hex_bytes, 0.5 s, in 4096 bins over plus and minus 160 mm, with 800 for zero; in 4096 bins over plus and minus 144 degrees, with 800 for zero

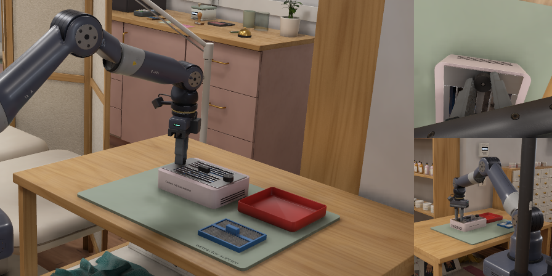R -33 609 1738, -1 100 0, 26 0 97, 25. Camera 688, 2 30 95, 100 -6 0

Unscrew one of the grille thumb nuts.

7F47FE8008037FB5F5FFF
